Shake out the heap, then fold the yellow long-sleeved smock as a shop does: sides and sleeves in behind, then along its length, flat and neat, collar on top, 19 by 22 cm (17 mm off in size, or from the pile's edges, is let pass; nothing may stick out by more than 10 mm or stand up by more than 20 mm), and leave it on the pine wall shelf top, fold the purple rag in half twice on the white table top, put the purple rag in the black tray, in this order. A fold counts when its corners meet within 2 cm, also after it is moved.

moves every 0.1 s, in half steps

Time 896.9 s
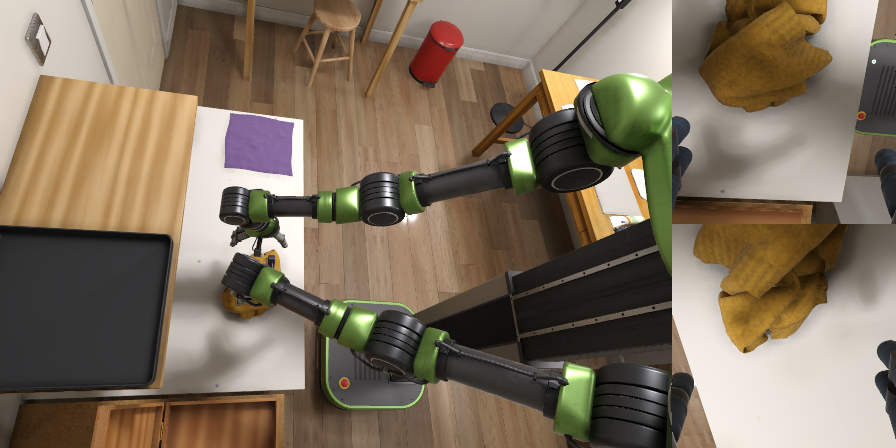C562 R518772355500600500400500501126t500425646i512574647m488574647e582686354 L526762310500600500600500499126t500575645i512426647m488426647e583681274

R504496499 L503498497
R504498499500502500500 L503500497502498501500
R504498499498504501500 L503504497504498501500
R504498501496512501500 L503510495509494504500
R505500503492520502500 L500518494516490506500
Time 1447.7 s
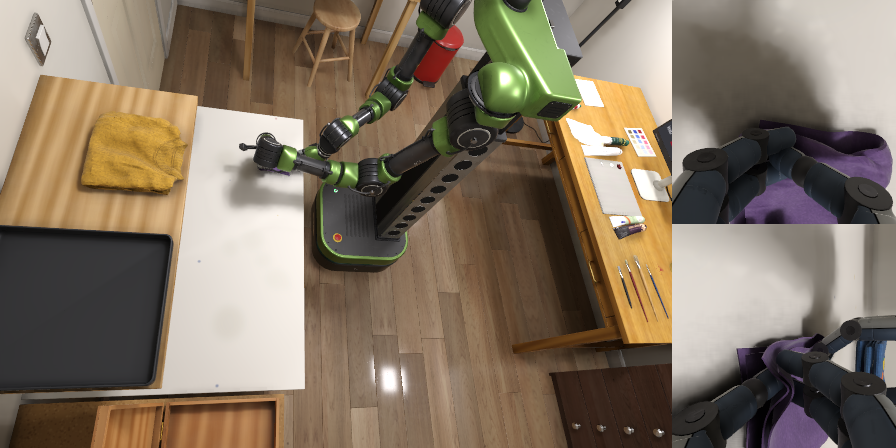C562 R537803441418554482446416494000t500494645i512503646m488503648e630768514 L517804443500599514497486599000t500499641i512499645m488500644e604761415

hold
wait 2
L502496499
L502492499
L502486499
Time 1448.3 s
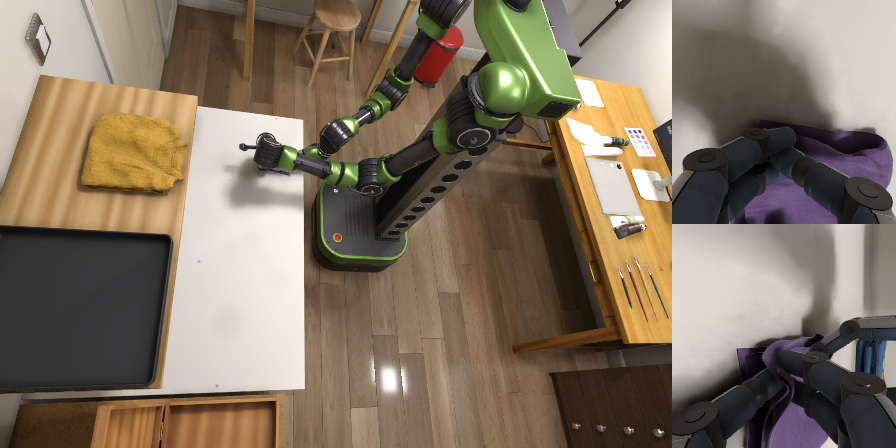C562 R537803441418554482446416494000t500494645i512503646m488503648e630768514 L517803443500599514497486599000t500499641i512499645m488500644e604761415

L502482499
L501480498
L501482496
L502484491
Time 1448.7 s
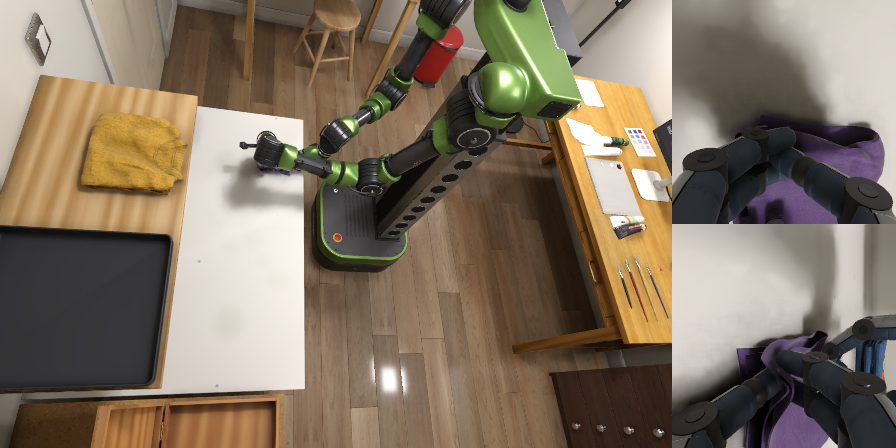C562 R537803441418554482446416494000t500493645i512503646m488503648e630768514 L517801443500599514497486599000t500499641i512499645m488500644e604761414

L501488487
L502490483
L501494481
L503500481t500486491i500514492m500513492
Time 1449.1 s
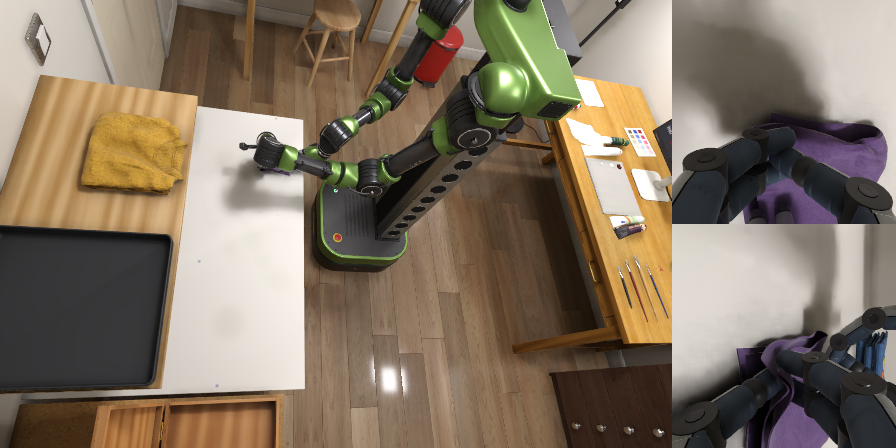C562 R537803441418554482446416494000t500493645i512503646m488503648e630768514 L517799440500599514497486599000t500499641i512499645m488500644e603761414

L502506483t500491495i500509496m500509496
L503512487t500497498i500504498m500504498
L502514493t500503501i500499500m500499500
L501518498t500505502i500497501m500497501
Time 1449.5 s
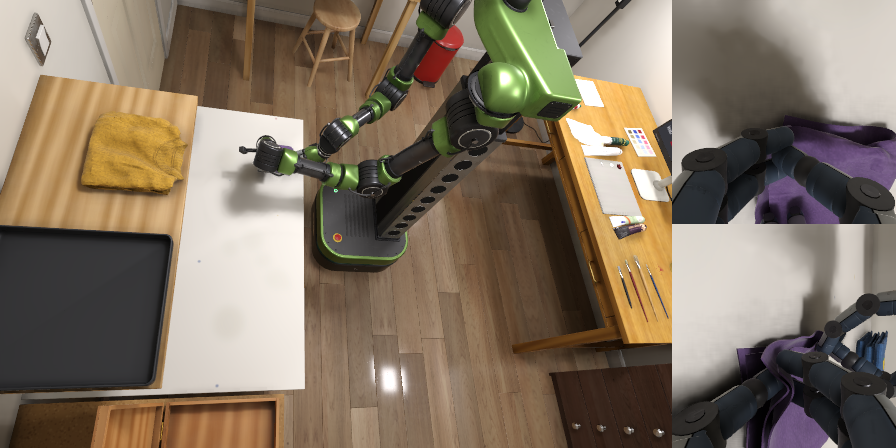C562 R537803441418554482446416494000t500494645i512503646m488503648e630768514 L517801438500599514497486599000t500501642i512498645m488498645e604761413

L502518499t500499500i500502499m500502499
L502516499t500489493i500511494m500511494
L502510499t500479486i500519489m500519489
L501506502i500519489m500519489
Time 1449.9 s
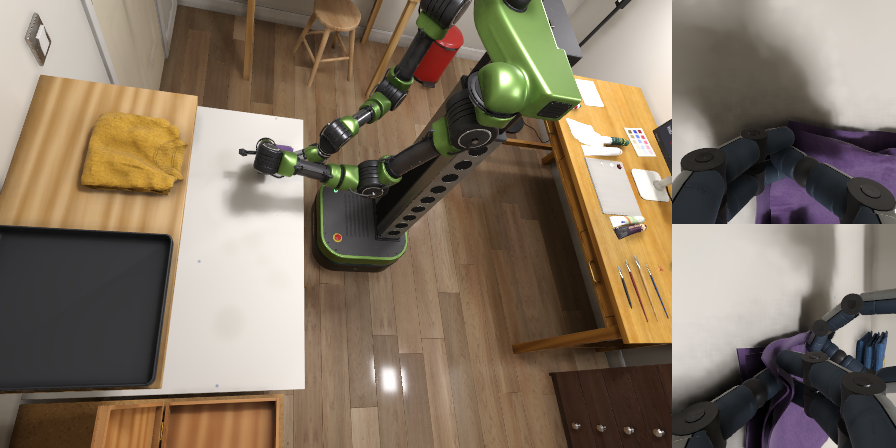C562 R537803441418554482446416494000t500494645i512503646m488503648e630768514 L518803438500599514497486599000t500499640i512499645m488499644e604761413

hold
L502500506
L500500506t500481488i500517490m500518490
L500500508
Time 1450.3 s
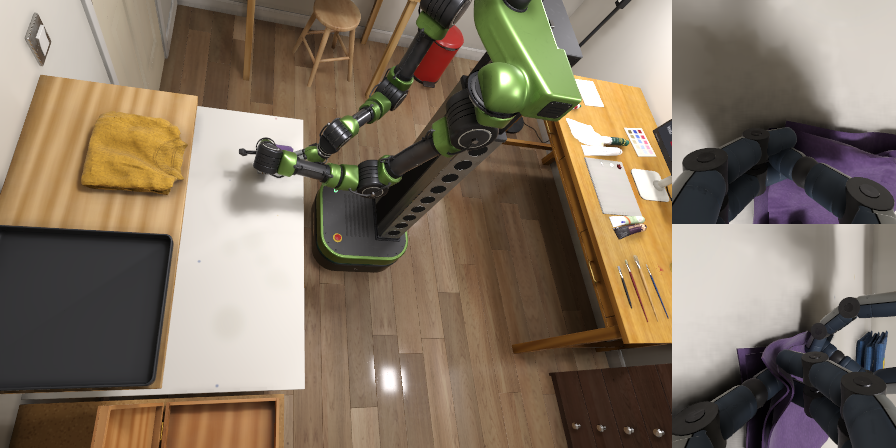C562 R537803441418554482446416494000t500494645i512503646m488503648e630768514 L517804438500599514497486599000t500498640i512500644m488500644e604761413

L500500508
hold
L500498506
hold
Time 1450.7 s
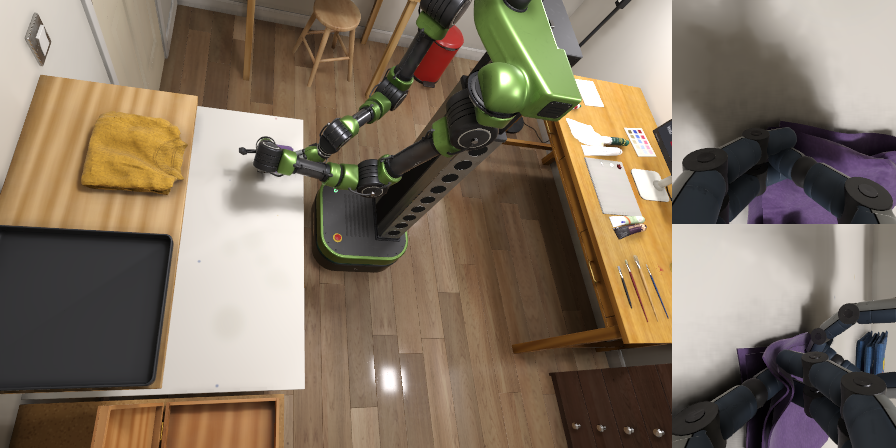C562 R537803441418554482446416494000t500494645i512503646m488503648e630768514 L517804440500599514497486599000t500498640i512500644m488500644e604761414

hold
L502500499
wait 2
R502502499
R502500499
R502498501
R502494501t500530481i500478487m500475485
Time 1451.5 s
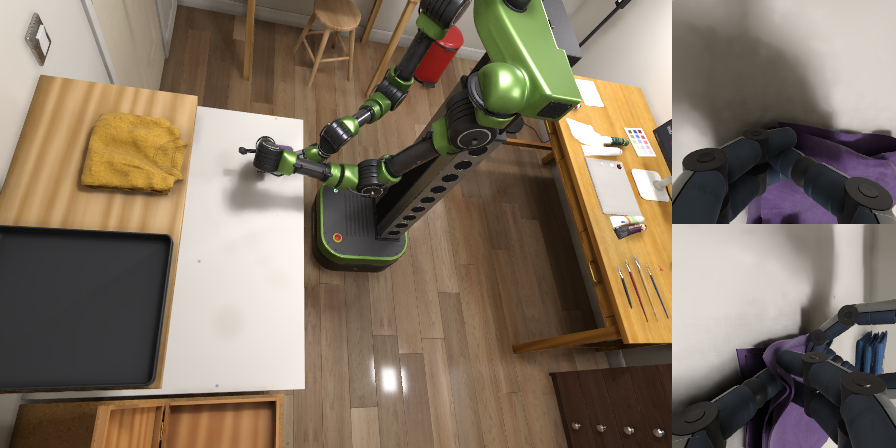C562 R537803441417554482447416494000t500493645i512503646m488503648e630768514 L517804440500599514497486599000t500498640i512500644m488500644e604761414

R501494502t500521487i500486491m500483490
R498492501t500504496i500501497m500500496
R498492501t500491500i500512500m500512499
R498492501t500488501i500513501m500513500
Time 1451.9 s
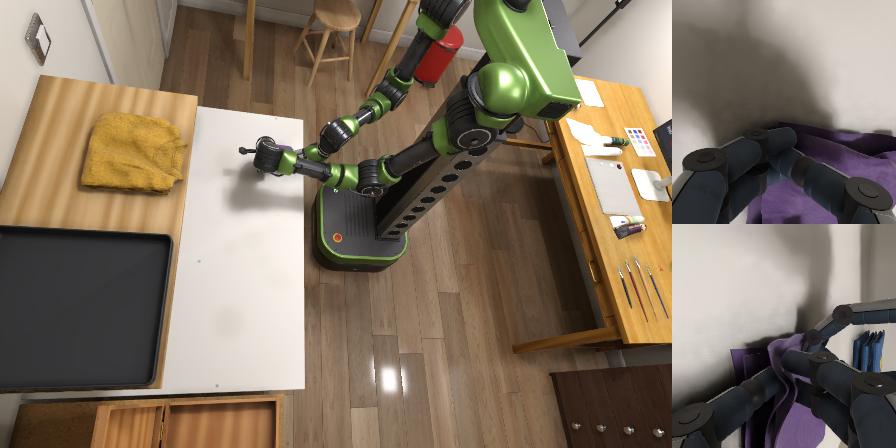C562 R537802441417553482447415495002t500490644i512510645m488509646e630768514 L517804440500599514497486599000t500498640i512500644m488500644e604761414

R498492501t500487501i500512501m500512500
R496492501t500494501i500505501m500506501
R496492499t500499500m500501500
R496492499i500499500
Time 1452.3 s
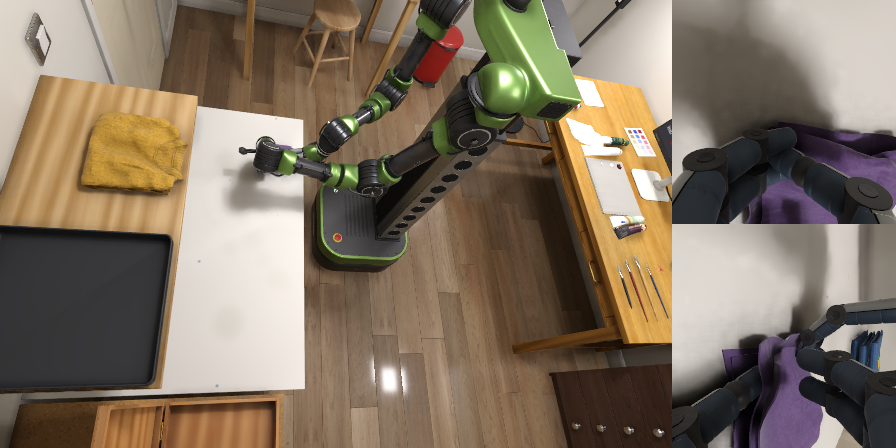C562 R536800441417553482447415495018t500482645i512517647m488517647e629768514 L517804440500599514497486599000t500498640i512500644m488500644e604761414

R498494501
hold
R504498501
R507498502
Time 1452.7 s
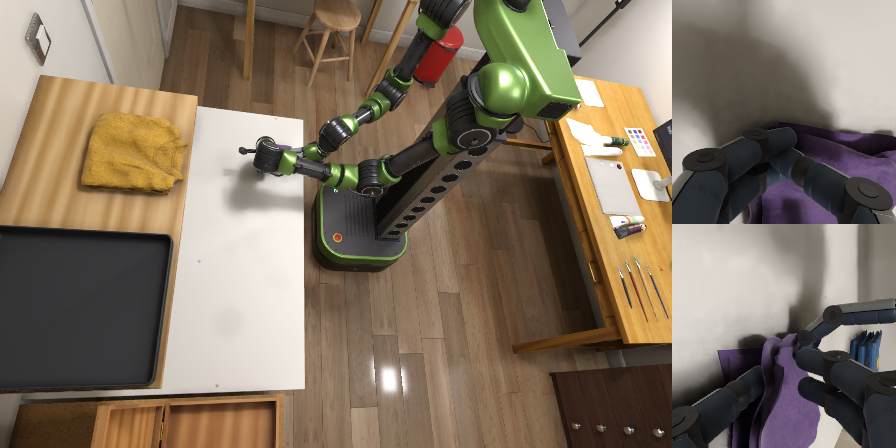C562 R536800441417553482447415495017t500482645i512517647m488517647e629768514 L517804440500599514497486599000t500498640i512500644m488500644e604761414

R513498503
R519498503
R524500504
R524500506t500497500i500503500m500503500
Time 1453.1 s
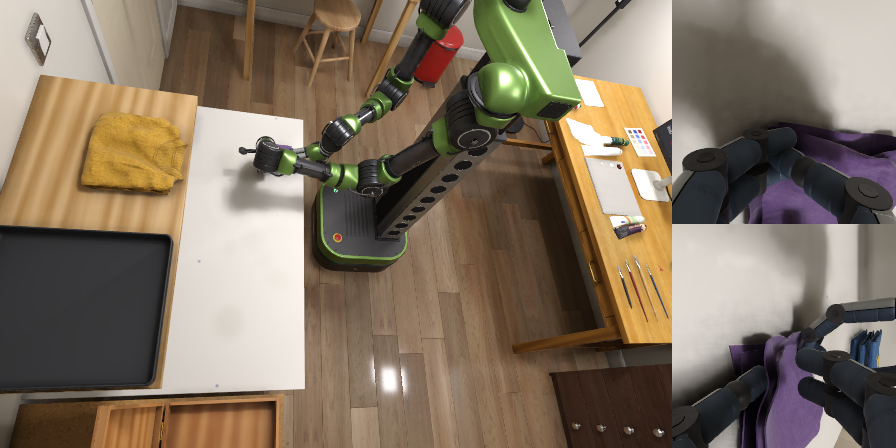C562 R538800441417553482447415495017t500482645i512517647m488517647e630768515 L517804440500599514497486599000t500498640i512500644m488500644e604761414

R524500506
R524498504
R524498504
R524496504
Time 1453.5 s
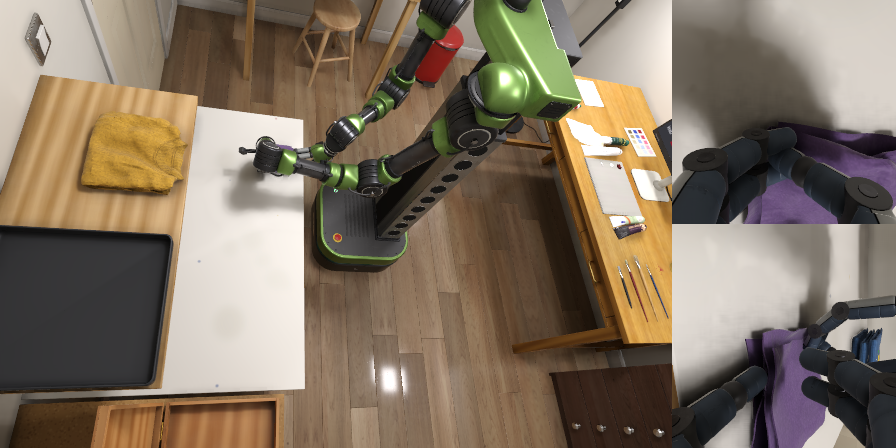C562 R542800442417553482447415495023t500479645i512520647m488520647e632769517 L517804440500599514497486599000t500498640i512500644m488500644e604761414

R524494504
R524492504
R524492504
R524492504
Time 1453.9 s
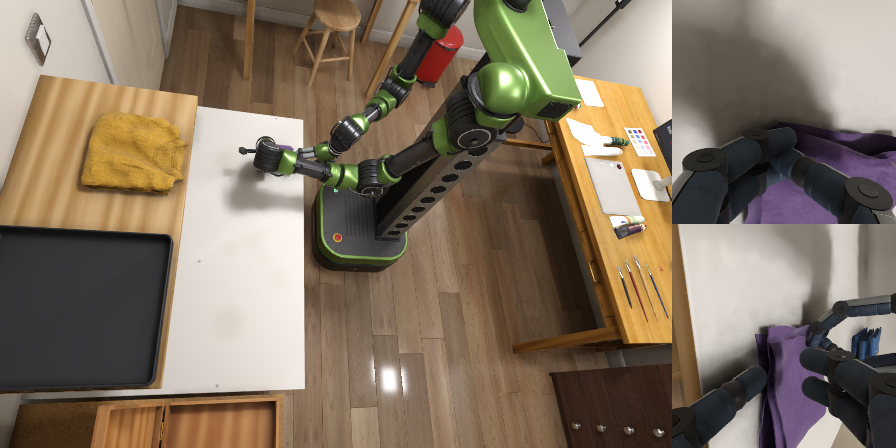C562 R546799442417553482447415495023t500479645i512520647m488520647e634769519 L517804440500599514497486599000t500498640i512500644m488500644e604761414

R519492503
R513494503
hold
R504498501
